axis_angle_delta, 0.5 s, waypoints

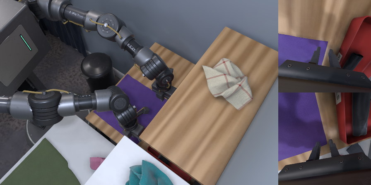R 690 -12 839, 23 -4 -97, 95 -19 24, 29. L 735 211 837, 17 -3 -99, 97 -19 17, 28. Base. Camera 858 -269 1842, -23 41 -88, 90 44 -3

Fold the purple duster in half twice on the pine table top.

right position: -0.5 -0.1 -2.2; rotation: 0.17 0.98 -0.08 2.6
left position: -0.4 0.2 -2.1; rotation: 0.33 0.94 0.00 2.6
base: 0.0 0.0 0.0
